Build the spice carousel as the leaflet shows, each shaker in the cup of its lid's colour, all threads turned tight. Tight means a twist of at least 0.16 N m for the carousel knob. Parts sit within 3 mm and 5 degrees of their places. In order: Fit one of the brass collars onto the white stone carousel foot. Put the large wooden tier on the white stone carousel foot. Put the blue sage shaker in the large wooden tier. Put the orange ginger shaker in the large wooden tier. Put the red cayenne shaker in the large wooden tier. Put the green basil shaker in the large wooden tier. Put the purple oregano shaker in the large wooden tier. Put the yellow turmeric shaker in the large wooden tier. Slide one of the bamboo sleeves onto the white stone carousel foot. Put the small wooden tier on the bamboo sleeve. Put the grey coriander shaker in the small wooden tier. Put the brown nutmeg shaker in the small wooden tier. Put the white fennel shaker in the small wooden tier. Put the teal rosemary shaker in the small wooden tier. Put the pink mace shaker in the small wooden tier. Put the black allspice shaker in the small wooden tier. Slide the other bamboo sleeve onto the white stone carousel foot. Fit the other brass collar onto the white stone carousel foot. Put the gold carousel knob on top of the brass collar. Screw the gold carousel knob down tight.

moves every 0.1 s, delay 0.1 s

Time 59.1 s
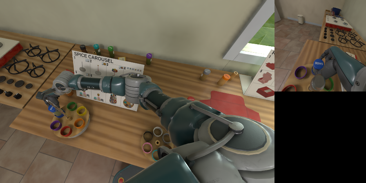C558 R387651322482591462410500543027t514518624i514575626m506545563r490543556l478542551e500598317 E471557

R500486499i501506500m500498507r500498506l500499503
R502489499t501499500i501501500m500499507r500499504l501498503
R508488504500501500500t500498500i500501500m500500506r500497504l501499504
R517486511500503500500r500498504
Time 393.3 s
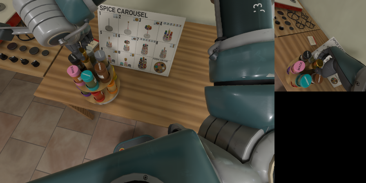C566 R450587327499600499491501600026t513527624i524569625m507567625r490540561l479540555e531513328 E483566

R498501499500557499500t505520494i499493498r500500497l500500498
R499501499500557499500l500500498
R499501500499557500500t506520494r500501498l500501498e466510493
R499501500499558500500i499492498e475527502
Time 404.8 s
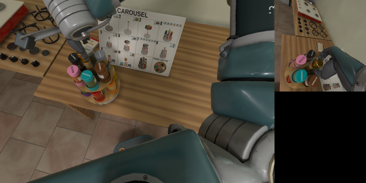C566 R451588327501600500434501575038t515520624i523573625m506573625r490540565l478539559e542516328 E483566

R499499500500464501500t500504500i500496500m500496500
R499500500500483501500t500503500i500501500m500496500
R499500499t500503500i500501500m500496500
Rt500503500m500501500
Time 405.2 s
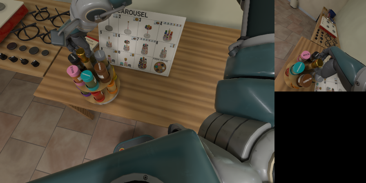C566 R451588327500600500409500542030t515525624i523572625m506568625r490540566l479539560e553519328 E483566

Rt500503500m500501500
Rt501506499i500496500m500496499r500500499l500500499
R499500498500508500500t501512497i500493499m500492498r500500497l501500497
R499500498499525499500t501514496i499492498m500491497
R498500498499538499500t502517495i499492498m500491497r500500497l501501497
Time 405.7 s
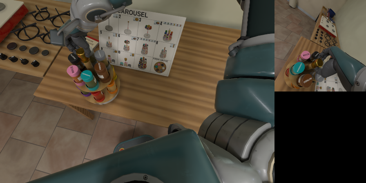C566 R451588327500600500411500546027t515527624i524571625m506568625r490540565l479539559e552518328 E483566

R498500498500543500500t502520494i499491498m499489497r500500497l501500497
R498500498500544500500t503523492i499490498m499489496l500500498e461486496
R498501498500544500500t504526490i499488497m500487495r500500497l500500498
R498501498500544500500t505529488i498487496m500486494r500501497l500500498
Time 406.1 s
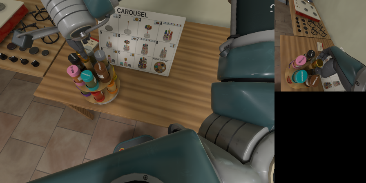C566 R451587327500600499452501588025t514528624i524569625m506567625r490540561l479539555e539513327 E483566

R498501499500544499500l500501498
R498501499500536499500r500501498l500501498
R498500499500519499500t506529489r500501498
hold
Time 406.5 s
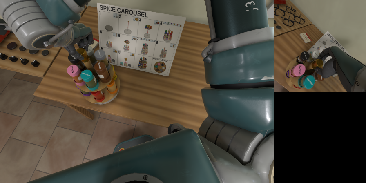C566 R451587327500600500509500600025t513528623i523568625m506566625r490541558l479540553e523511325 E483566

Rr500501499l500501499
hold
R499501499500509500500
R498501500500527500500t507529489r500501499l500501499
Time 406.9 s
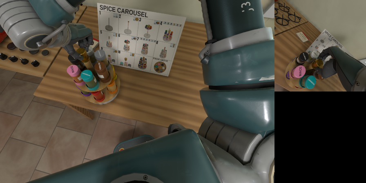C566 R451587327500600500514500599025t513528623i523568625m506566625r490542557l478541551e522511325 E483566

R498501499499533500500e475502495
R498501499499521500500
Rt511529489r499501500
R500500499500501500500
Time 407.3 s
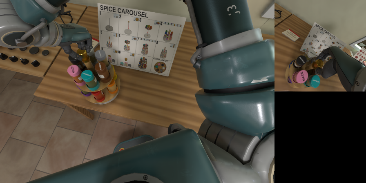C566 R451588327500600500546501589024t510528623i524568624m506567625r490542556l478542550e515511323 E483566

hold
R499501500500506500500t513529489m499485494
R499501500500517500500
R499501500500520500500
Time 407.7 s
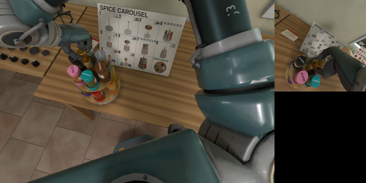C566 R450588327500600500549500587024t511528623i524568624m506567625r489543556l478542550e514511323 E483566

R499501500499513500500
Rt514529489
hold
Rt515530488
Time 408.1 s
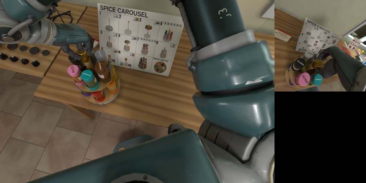C566 R451588327499600499564501577024t510528623i524568624m506566624r489543556l478542550e511513323 E483566

Rt509517495i498494498m500492497
R499500500500502500500t501502500i500499500m500499500
Rt500499500i500501500m500501500
Rt500499500i500502500m500502500
Rt501499500i500503500m500502500
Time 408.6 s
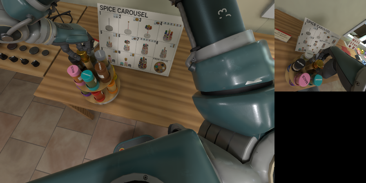C566 R451588327499600499565501576028t509526623i524569624m506568625r489543556l478542550e511513323 E483566

Rt502498500i500503500m500503500
R500495499t504491500i500508500m500509500r500499502l500499501
R500485498t505489501i500507501r500498506l501498505
R502478499t504493501i500504501r500499504l501499504
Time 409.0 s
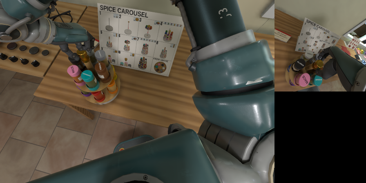C566 R451586327500600499565501576040t512520624i524575625m506574625r490542557l478541551e511512322 E483566

R508477500t502498501m501501501r501497504l501499505
R518481502t501501500r501498504l500500503
R530486504l500500503
R539490506r500500502l500500502
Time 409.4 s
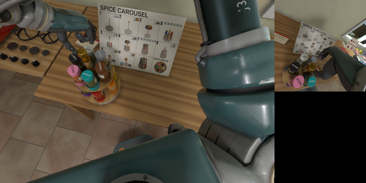C566 R456578328499600499565501576046t515516624i524577625m506577626r491539563l478540557e516508322 E483566

R544491507r499501502l501499502e542486498
R541491506e539480492
R531492504e531486492
R521495502
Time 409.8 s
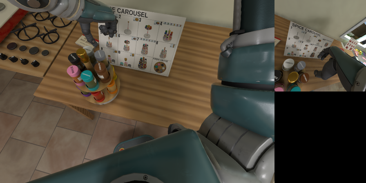C566 R473574331499600499565501576046t515516624i524577625m507577626r490540566l479539559e533502321 E483566

R513498502
R507498501
hold
hold
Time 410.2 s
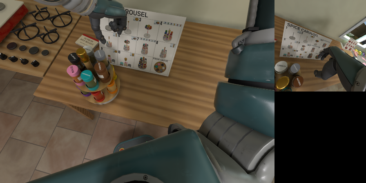C566 R478573332499600499565501576046t515516624i524577625m507577626r490540566l479539559e540500320 E483566

hold
hold
hold
hold
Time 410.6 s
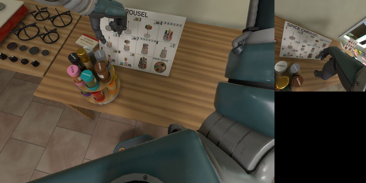C566 R478572332499600499565501576046t515516624i524577625m507577626r490540566l479539559e540500320 E483566

hold
hold
hold
hold
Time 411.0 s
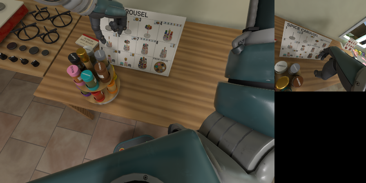C566 R478572332499600499565501576046t515516624i524577625m507577626r490540566l479539559e540500320 E483566

done
